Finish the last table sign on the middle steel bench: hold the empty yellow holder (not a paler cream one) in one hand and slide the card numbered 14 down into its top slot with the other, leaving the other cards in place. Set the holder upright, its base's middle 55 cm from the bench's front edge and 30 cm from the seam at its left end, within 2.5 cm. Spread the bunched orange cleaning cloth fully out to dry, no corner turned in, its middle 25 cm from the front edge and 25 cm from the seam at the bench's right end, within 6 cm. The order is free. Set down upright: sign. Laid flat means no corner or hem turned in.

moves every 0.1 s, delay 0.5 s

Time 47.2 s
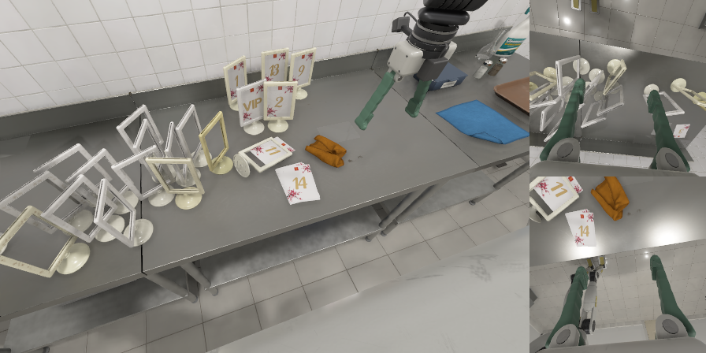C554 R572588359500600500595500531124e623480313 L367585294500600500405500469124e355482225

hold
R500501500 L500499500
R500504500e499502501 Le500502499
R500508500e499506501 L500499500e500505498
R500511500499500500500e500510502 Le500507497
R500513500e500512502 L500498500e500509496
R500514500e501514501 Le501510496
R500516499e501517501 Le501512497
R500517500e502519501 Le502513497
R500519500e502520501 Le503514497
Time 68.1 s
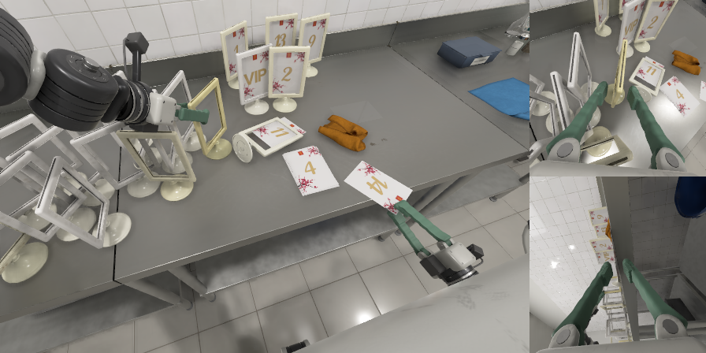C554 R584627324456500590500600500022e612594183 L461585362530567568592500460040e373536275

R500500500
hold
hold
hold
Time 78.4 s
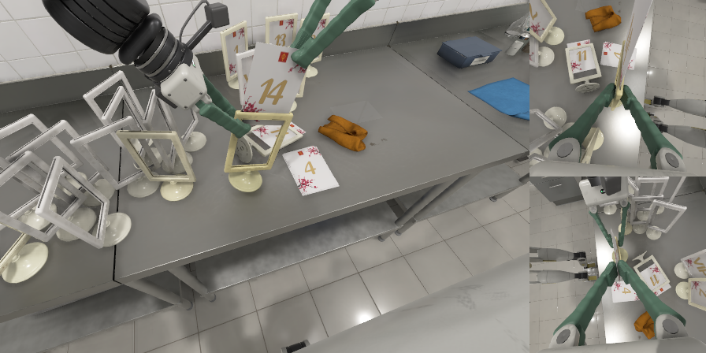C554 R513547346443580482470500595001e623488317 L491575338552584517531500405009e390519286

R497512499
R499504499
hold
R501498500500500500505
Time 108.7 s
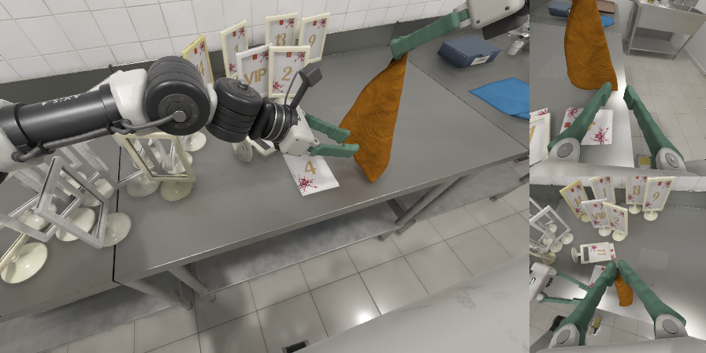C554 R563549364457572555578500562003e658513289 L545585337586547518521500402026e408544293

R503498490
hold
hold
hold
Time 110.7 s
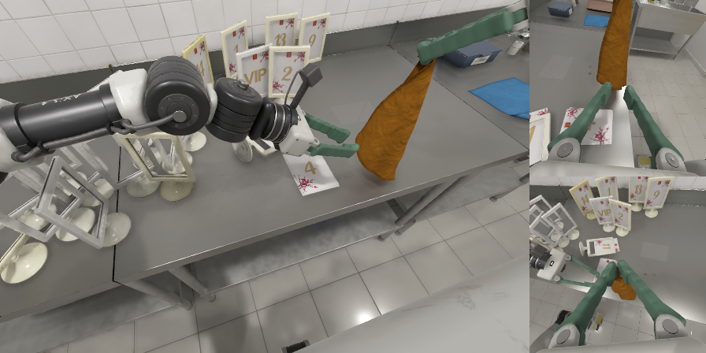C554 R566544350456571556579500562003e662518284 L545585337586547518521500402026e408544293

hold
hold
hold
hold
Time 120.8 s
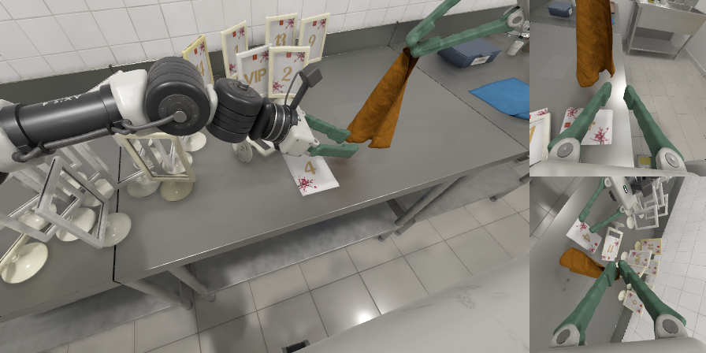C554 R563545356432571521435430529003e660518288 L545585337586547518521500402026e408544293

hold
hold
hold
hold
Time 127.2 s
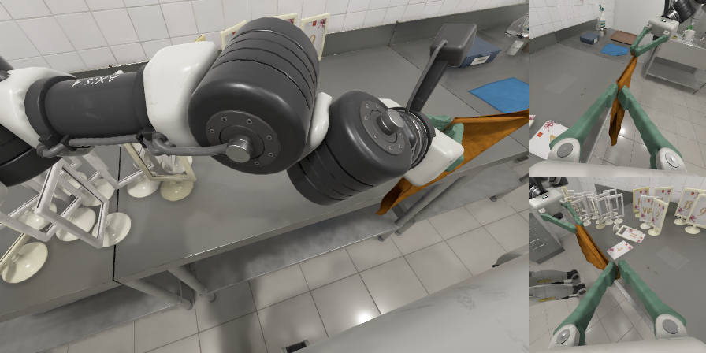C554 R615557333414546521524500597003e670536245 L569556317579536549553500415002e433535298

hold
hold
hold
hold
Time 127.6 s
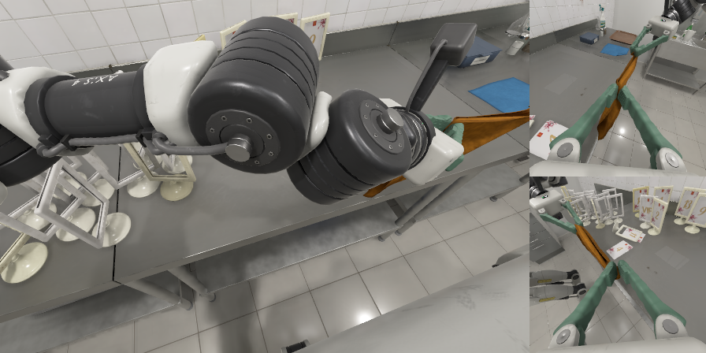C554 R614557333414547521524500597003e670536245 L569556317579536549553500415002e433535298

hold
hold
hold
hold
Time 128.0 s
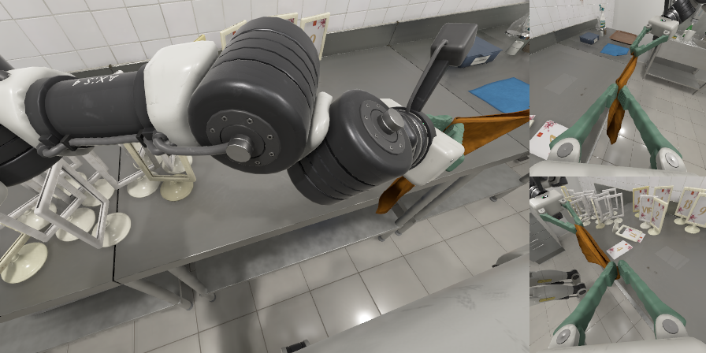C554 R615557333414547521524500597003e670536245 L569556317579536549553500415002e433535298

hold
hold
hold
hold
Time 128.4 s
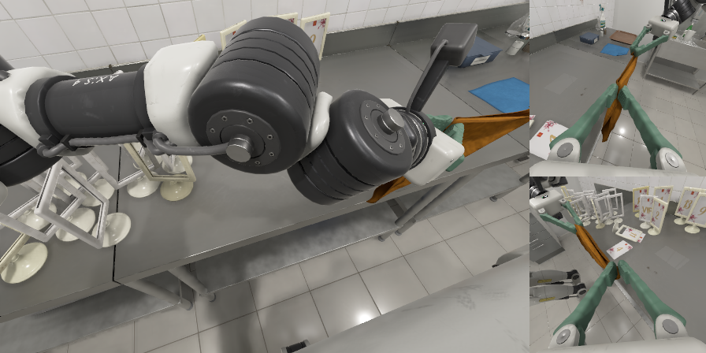C554 R615557333414547521524500597003e670536245 L569556317579536549553500415002e433535298

hold
hold
hold
hold
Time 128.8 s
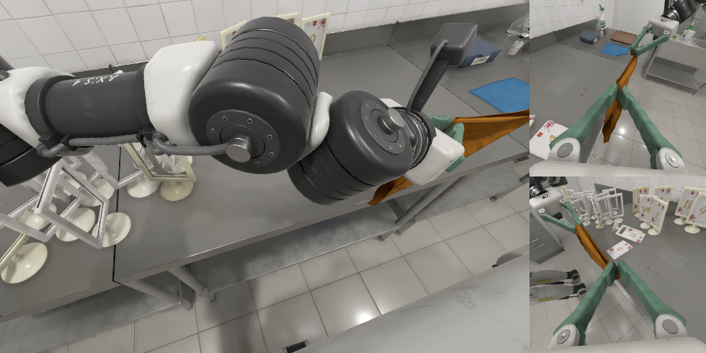C554 R615557333414547521524500597003e670536245 L569556317579536549553500415002e433535298

hold
hold
hold
hold
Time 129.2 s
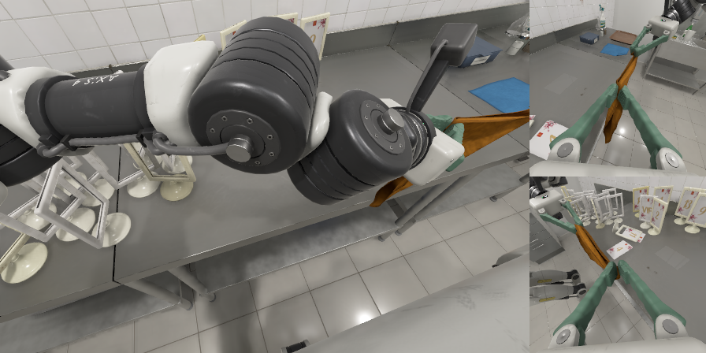C554 R615557333414547521524500597003e670536245 L569556317579536549553500415002e433535298

hold
hold
hold
hold
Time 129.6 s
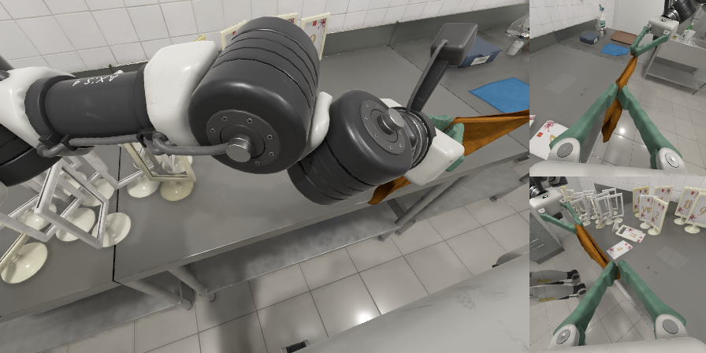C554 R615557333414547521524500597003e670536245 L569556317579536549553500415002e433535298

hold
hold
hold
hold
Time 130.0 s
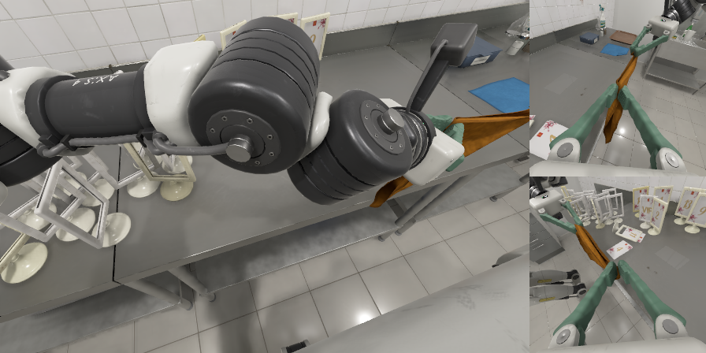C554 R615557333414547521524500597003e670536245 L569556317579536549553500415002e433535298

hold
hold
R485495507509494494500e500493503 L498506512500504501500
R469490514518488490500e500491512 L497512524499508502500e484508498
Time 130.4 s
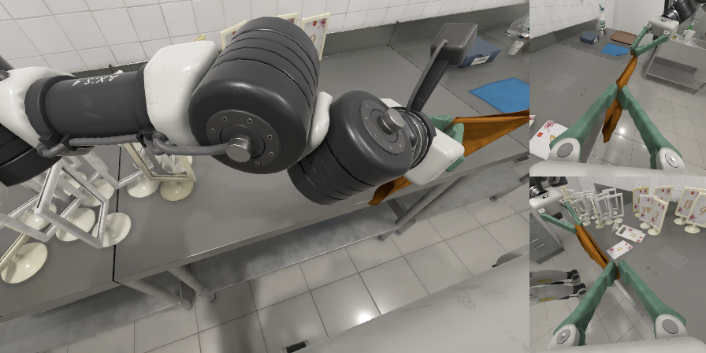C554 R615557333414547521524500597003e670536245 L569556317579536549553500415002e433535298

R460488517522486488500 L494515530498511503500
R461487518523486488500 L495516529498511503500
R463490516522486489500 L497523525499510502500
R464488516522486489500 L499523522499509502500
R464490515521485489500 L498526520499508502500
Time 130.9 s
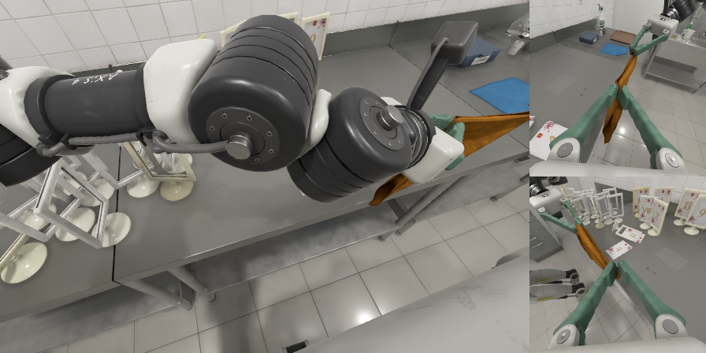C554 R612555334415548521521495598003e670533245 L569556319580537548551501414002e432535298

R465491515520485489500 L497529518500507502500
R468493515519484490500 L498531516500507502500
R470495513519483490500 L499531514499507502500
R471496513519483490500 L499531514499506501500
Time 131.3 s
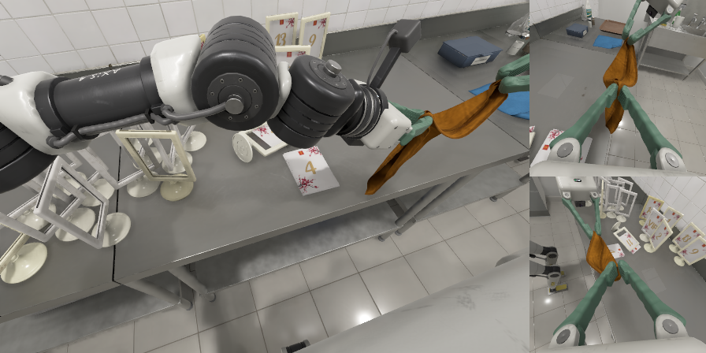C554 R596551341420557520496462592003e670532256 L568565331585541534537500407002e427539297

R470495513519482490500 L499532513500506501500
R469495513519482490500 L498532513500506502500
R471496512518484490500 L498529513500505502500
R483498507511491494500 L499518508500503501500
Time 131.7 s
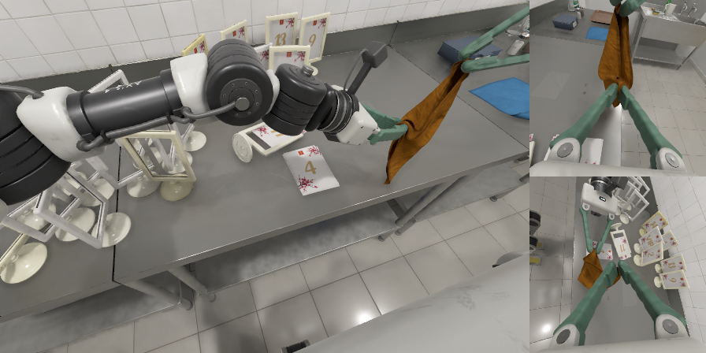C554 R581547348425563520468439573003e667530272 L567577339587544524526500403002e428544297

R495499502504497498500 L500506502500501500522
hold
hold
hold
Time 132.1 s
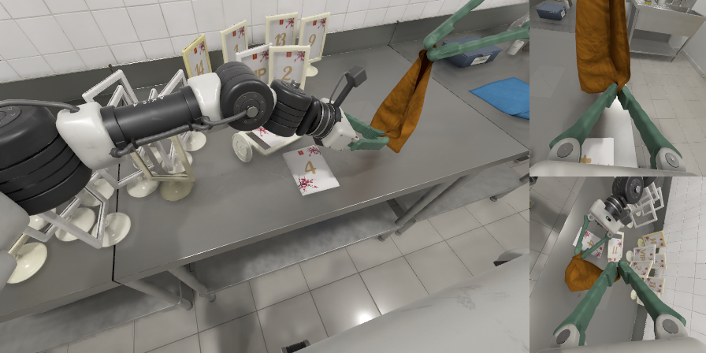C554 R568545354430569520442430541003e661526288 L566591345588546515517500401002e432548296

hold
R500500500
hold
hold
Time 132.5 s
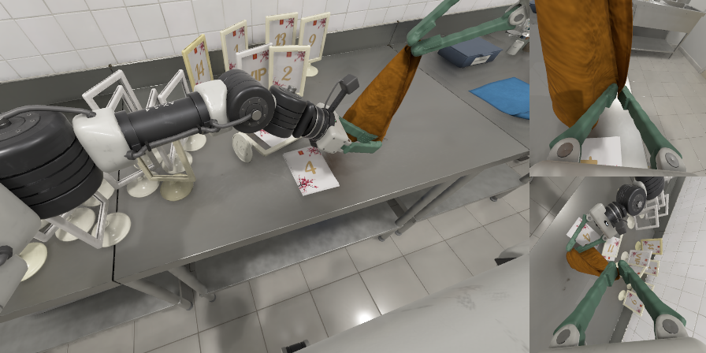C554 R563544356433571521435430528003e658524293 L566595347588546512514500401005e434550296

L499500500
L492500499
L484500498
L480499498
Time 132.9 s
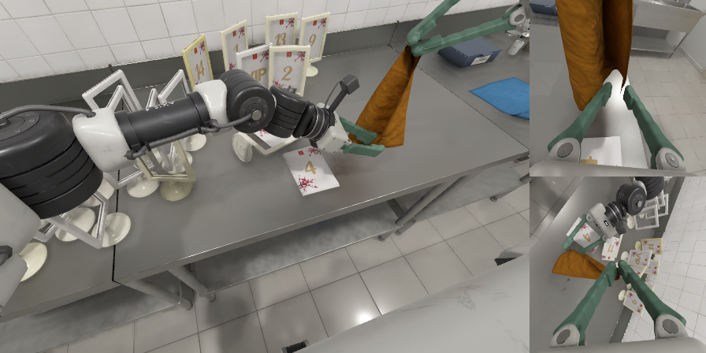C554 R563544356433571521435430529003e658524292 L566595346588547512514500401024e434550296

L482499497
L490500498
L497500500
hold
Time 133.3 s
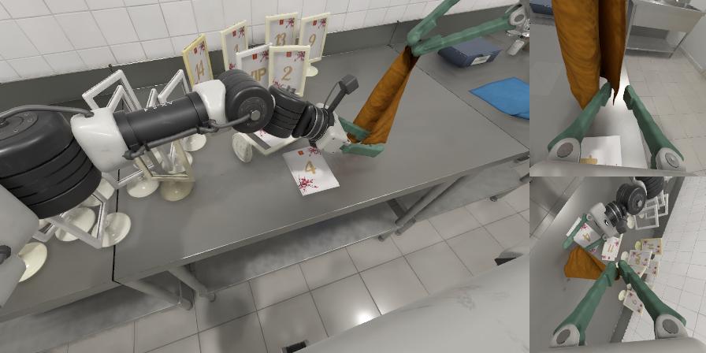C554 R563544356433571521435430529003e658524292 L565595346588547512514500401024e432550296

hold
hold
hold
hold
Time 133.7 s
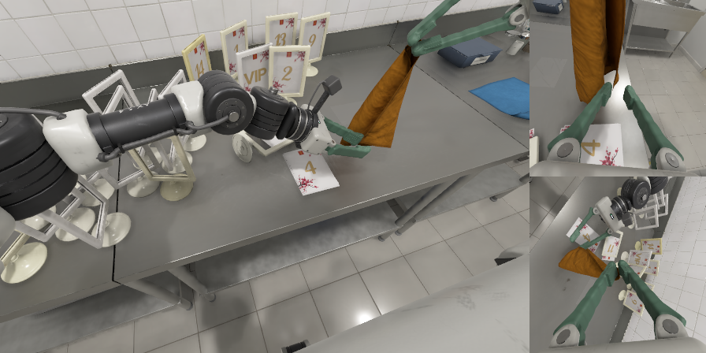C554 R563544356433571521435430529003e659524292 L558595345588547513514500401024e425550296

hold
hold
hold
hold
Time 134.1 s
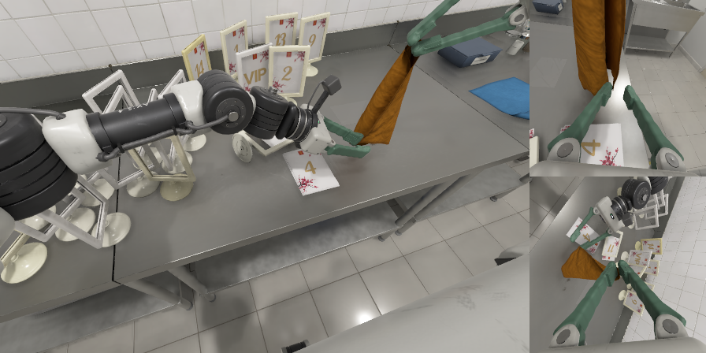C554 R563544356433571521435430529003e658524292 L558595345588547512514500401024e425550296

hold
hold
hold
hold
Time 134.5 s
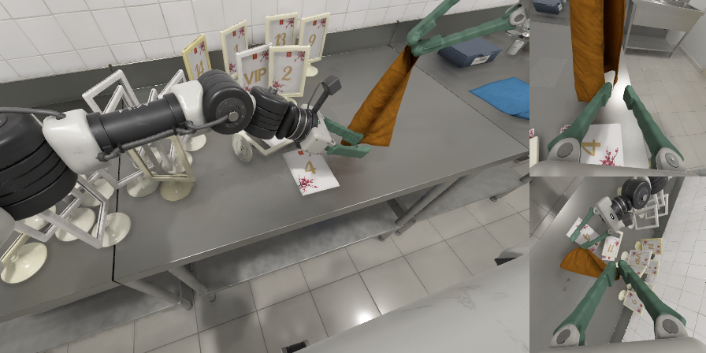C554 R563544356433571521435430529003e658524292 L558595345588547512514500401024e425550296

hold
hold
hold
hold
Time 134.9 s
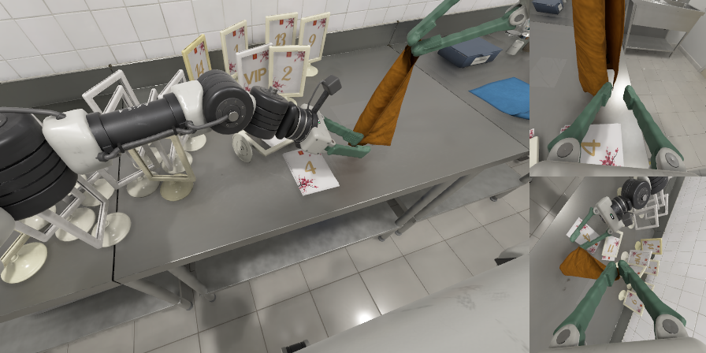C554 R563544356433571521435430529003e658524292 L558595345588547512514500401024e425550296

hold
hold
hold
hold
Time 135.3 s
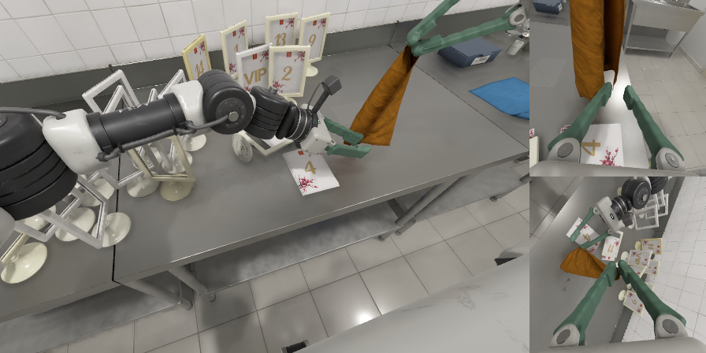C554 R563544356433571521435430529003e658524292 L558595345588547512514500401024e425550296

hold
hold
hold
hold
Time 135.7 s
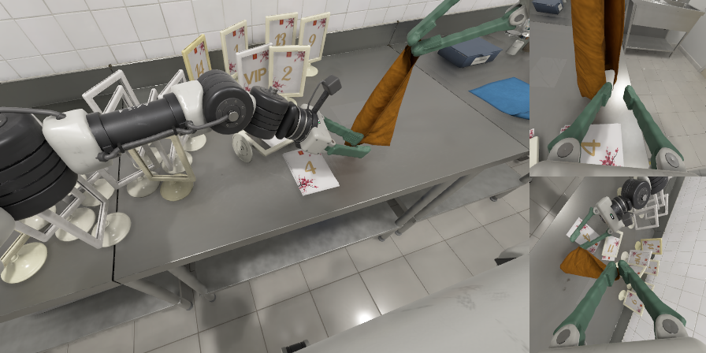C554 R563544356433571521435430529003e658524292 L558595345588547512514500401024e425550296

hold
hold
hold
hold
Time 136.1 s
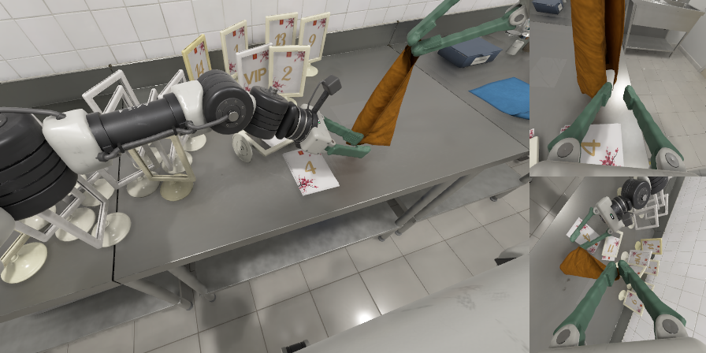C554 R563544356433571521435430529003e658524292 L558595345588547512514500401024e425550296

hold
hold
hold
hold
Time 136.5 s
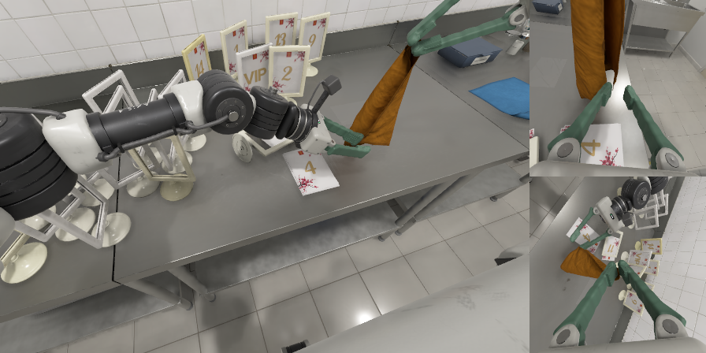C554 R563544356433571521435430529003e658524292 L558595345588547512514500401024e425550296

hold
hold
hold
hold
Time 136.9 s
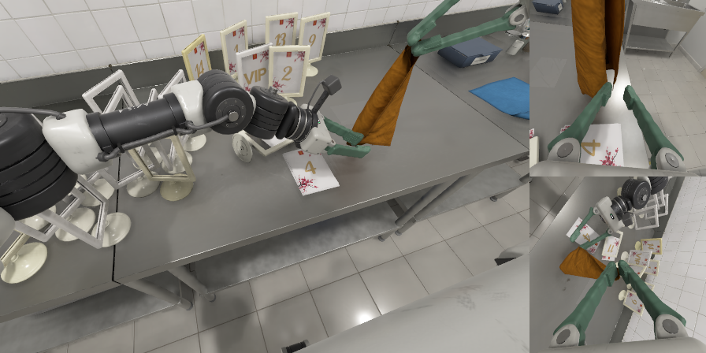C554 R563544356433571521435430529003e658524292 L558595345588547512514500401024e425550296

hold
hold
hold
hold
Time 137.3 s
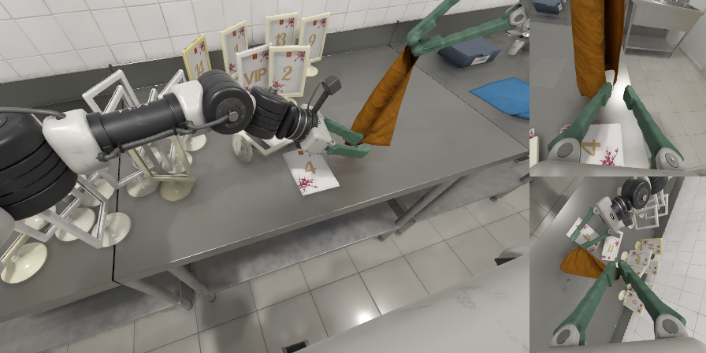C554 R563544356433571521435430529003e658524292 L558595345588547512514500401024e425550296

hold
hold
hold
hold
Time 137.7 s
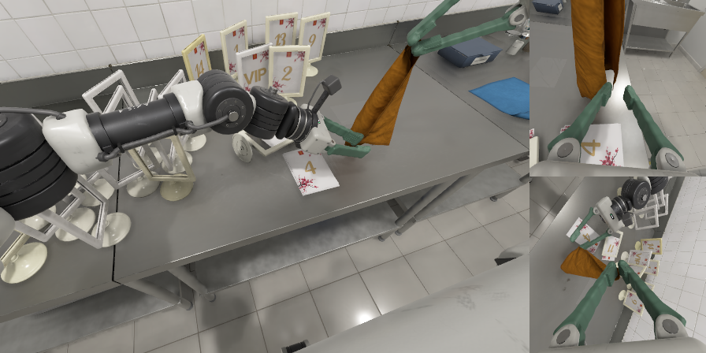C554 R563544356433571521435430529003e658524292 L558595345588547512514500401024e425550296

hold
hold
hold
hold
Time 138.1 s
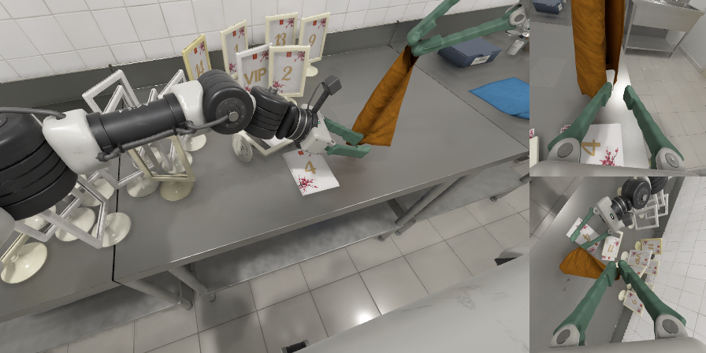C554 R563544356433571521435430529003e658524292 L558595345588547512514500401024e425550296

hold
hold
hold
hold
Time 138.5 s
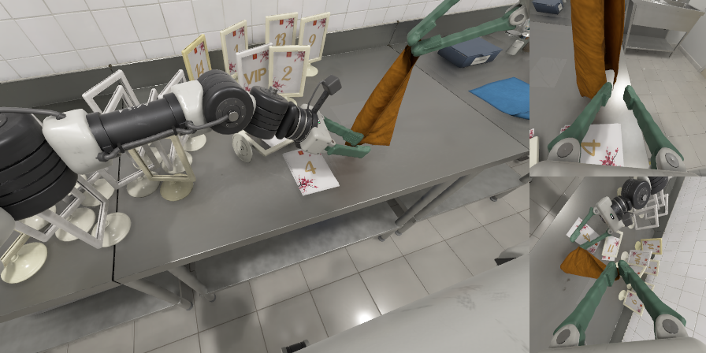C554 R563544356433571521435430529003e658524292 L558595345588547512514500401024e425550296

hold
hold
L503502502500500500497
L506504505500500500495
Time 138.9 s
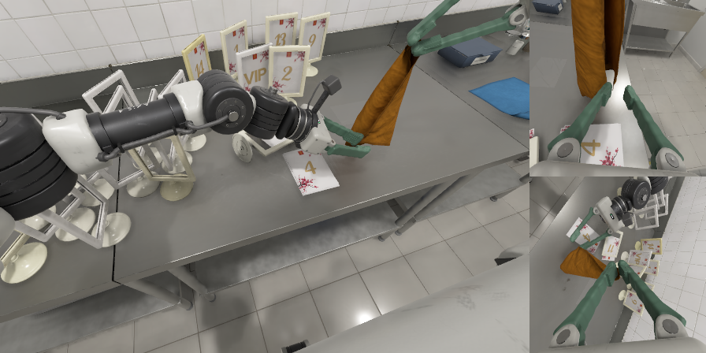C554 R563544356433571521435430529003e658524292 L558595345588547512514500401024e425550296

L508506506
L507505506
L504503504
hold
hold
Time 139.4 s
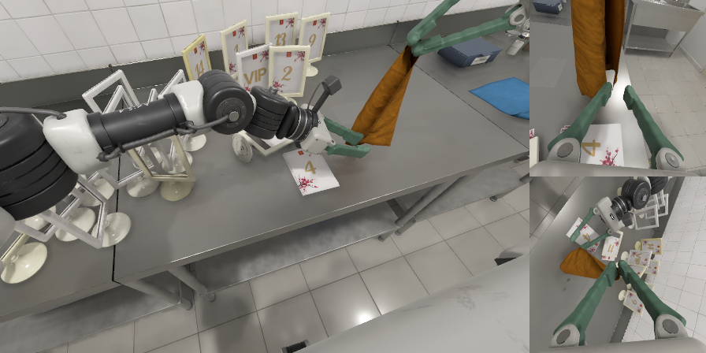C554 R563544356433571521435430529003e658524292 L558595346588547512514500401024e426550296

L499500500500500500481
hold
hold
hold
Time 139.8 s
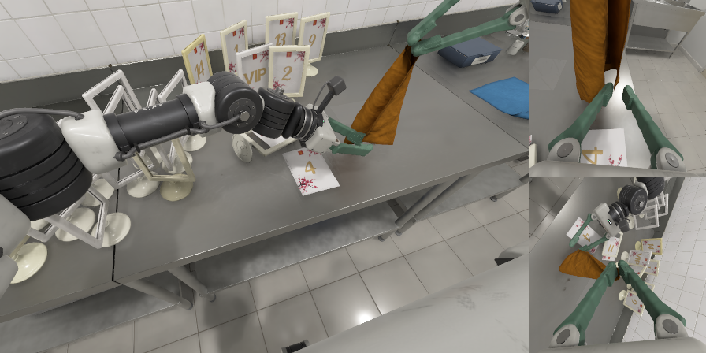C554 R563544356433571521435430529003e658524292 L561597348588547512514500401019e430551296

hold
hold
hold
hold
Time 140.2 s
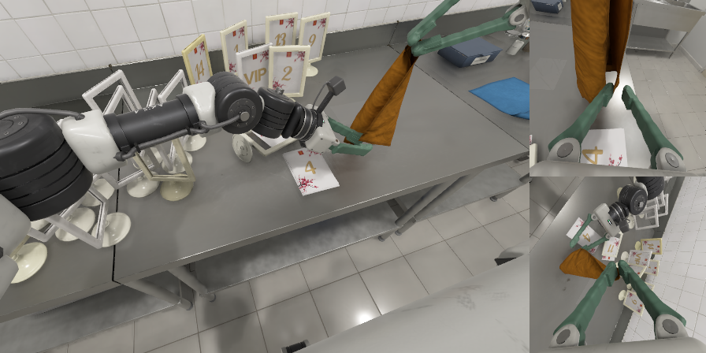C554 R563544356433571521435430529003e658524292 L561597348588547512514500401013e430551296

hold
hold
hold
hold
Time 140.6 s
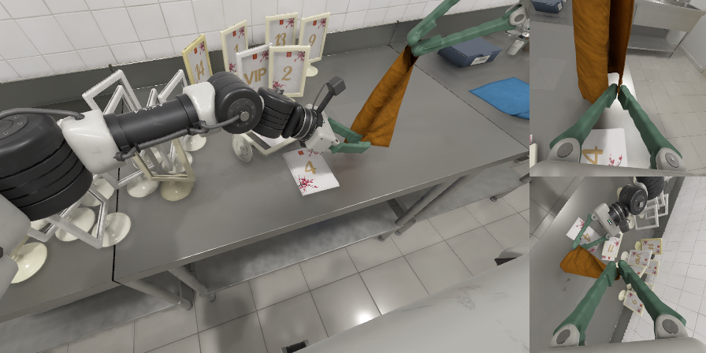C554 R563544356433571521435430529003e658524292 L561597348588547512514500401001e430551296

hold
hold
hold
hold
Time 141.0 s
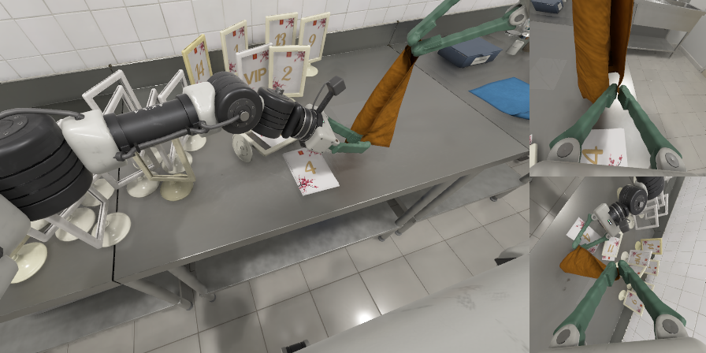C554 R563544356433571521435430529003e658524292 L561597348588547512514500401001e430551296

hold
hold
hold
hold
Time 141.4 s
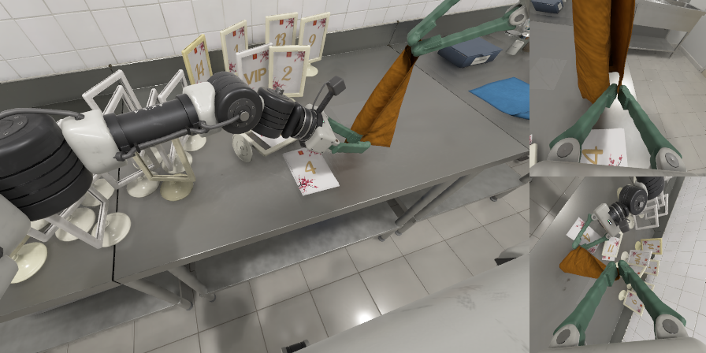C554 R563544356433571521435430529003e658524292 L561597348588547512514500401001e430551296

hold
hold
hold
hold
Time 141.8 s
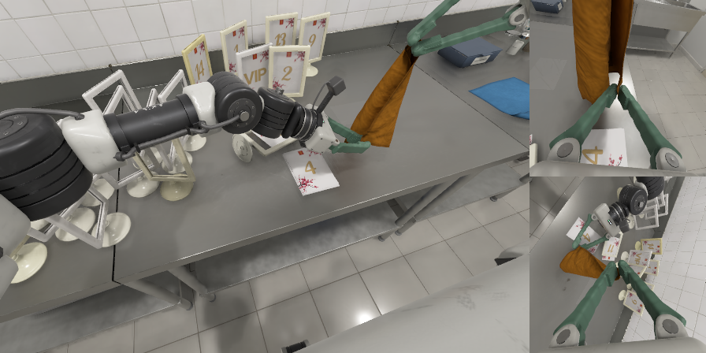C554 R563544356433571521435430529003e658524292 L561597348588547512514500401001e430551296

hold
hold
hold
hold
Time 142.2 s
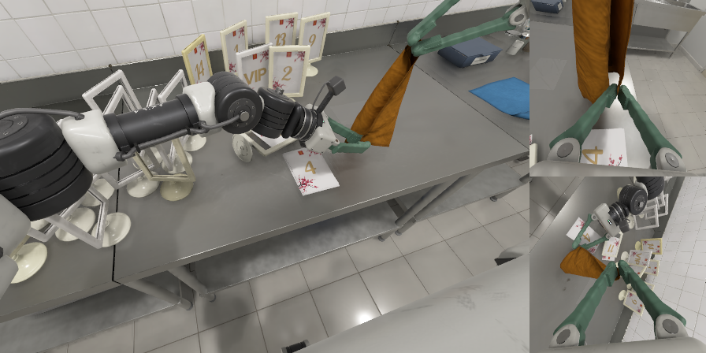C554 R563544356433571521435430529003e658524292 L561597348588547512514500401001e430551296

hold
R516502493490509506500 L502486494500497500500
R533505486480518511500 L503472488500494499500
R541505482477522514500 L505465484501494499500
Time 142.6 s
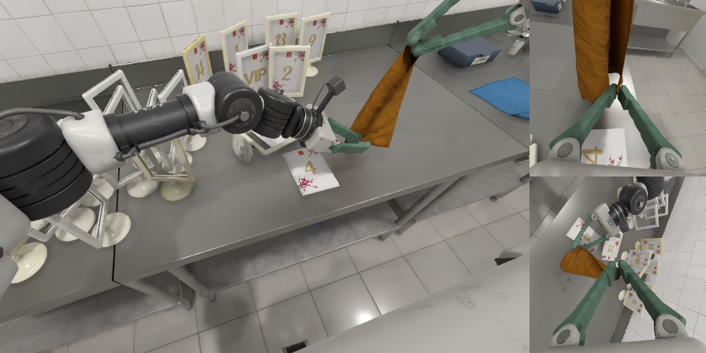C554 R563544356433571521435430529003e658524292 L561597348588547512514500401001e430551296

R540505483477522514500 L505465484501494499500
R538506484477520513500 L504466486500494498500
R535507486478518512500 L503468486500494498500
R531507488481515510500 L504468485501494498500
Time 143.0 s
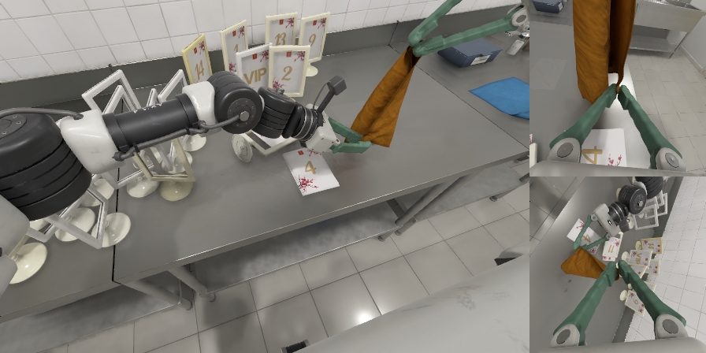C554 R566545355431570520439430536003e660525289 L561595347588546514516500401001e429550296

R528507488483512508500 L505469483501493498500
R526508489485510507500 L505474482500493498500
R525508490486509507500 L505477482501493498500
R525508490486509507500 L505481482501493498500
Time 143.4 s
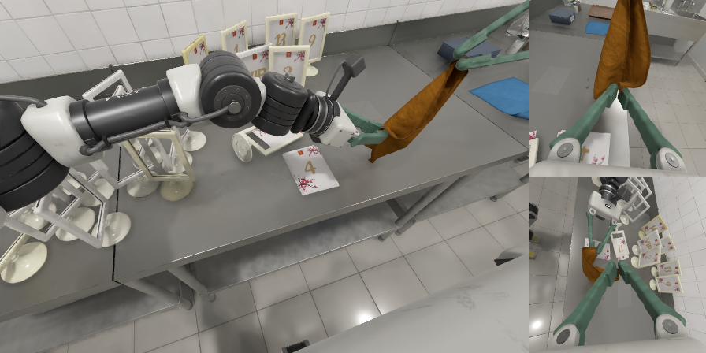C554 R583547348424562521471440574003e667531270 L563580341587545522525500403001e424546296

R526508489485509508500e501499482 L505484481501493498500e507490501
R526508489485509508500e501493480 L506486480501493498500
R526508489486509507500 L506488479501493498500
R525508490486509507500 L505490479501493498500
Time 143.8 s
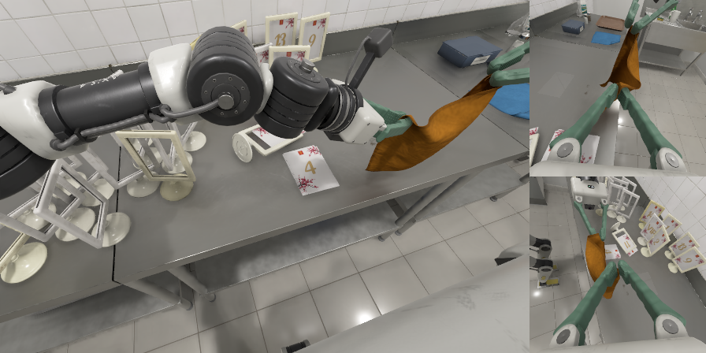C554 R596550342420556521495459591003e670534258 L564567334585542532535500406001e424541297

R523507491486508507500e500495489 L505490480501493498500
R515504495491505504500e501494493 L504494488
Re501497498 L501498496500498499500
R500500500
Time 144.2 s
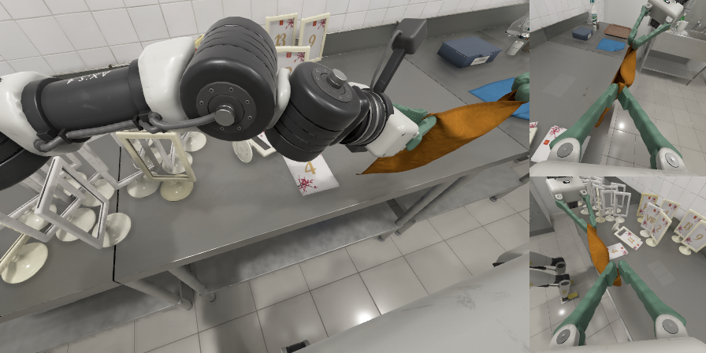C554 R605554338417552520510478597003e670535250 L566561326583539540544501410001e427538297

L498501501500500500500
hold
L500500500
hold
